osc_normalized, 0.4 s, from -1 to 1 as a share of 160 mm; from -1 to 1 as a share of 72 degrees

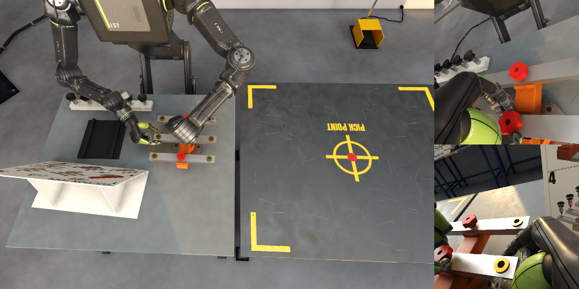R 431 107 81, 2 84 -54, 100 -3 -1, 14, tips 15 25 124, 15 63 125, 6 45 62, -10 43 56, -22 42 51. L 428 213 108, 2 -1 -100, 87 50 1, 25, tips 16 -26 124, 24 -66 125, 6 -66 125, -10 -42 56, -22 -42 51. Base. Camera 897 385 965, -45 -4 -89, -5 100 -3

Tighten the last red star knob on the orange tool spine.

[-0.002, -0.001, 0.001, 0.000, 0.000, 0.000, 0.99, 0.000, 0.000, 0.000, 0.000, 0.000, 0.000, 0.000, 0.000, 0.000, 0.000, 0.000, 0.000, 0.000, 0.000, 0.000, -0.004, -0.003, -0.002, -0.003, -0.001, -0.040, 0.29, -0.003, 0.146, 0.033, 0.008, -0.076, 0.012, 0.000, -0.072, 0.011, 0.002, 0.006, -0.001, 0.000, 0.000, 0.000, 0.000, 0.000, 0.000]
